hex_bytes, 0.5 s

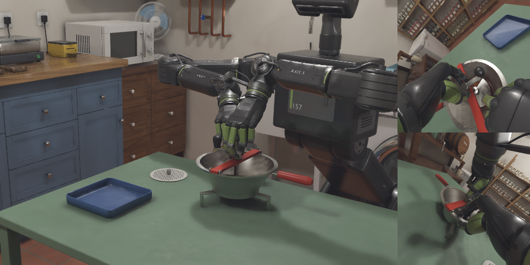R 114 425 1329, 7 91 -41, -8 -40 -91, 6, tips 15 36 125, 25 56 127, 7 58 126, -10 40 66, -22 40 59. L 106 398 1237, 0 100 -1, 58 0 81, 19, tips 15 -30 125, 24 -64 126, 6 -65 125, -10 -41 66, -21 -39 60. Base. Camera 531, 1 27 96, 100 -2 0

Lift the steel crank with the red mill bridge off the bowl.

7FD7EE82C800800800FFF81F8D579D7E37A47D37FC7A47C58017FF7CB8058077CD7F77FF7847F980F7FBFCC81574D7B67EA88B7D78008857DE8028057C18017EB7CA800800800
